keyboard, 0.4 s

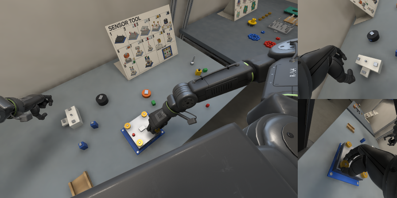R 37 521 182, 0 100 0, -90 0 -43, 20, tips 13 24 104, 20 56 106, 6 56 105, -9 36 47, -18 35 43. L -407 452 235, 0 100 0, -1 0 -100, 20, tips 14 -17 90, 14 -62 92, 5 -36 62, -8 -34 55, -18 -32 50. Base. Head -23 57. Camera 584, 0 84 54, 100 0 0

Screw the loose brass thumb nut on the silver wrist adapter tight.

R> r3 q1 z5 thumb -1 -12 3 index 2 9 2 middle 0 8 2
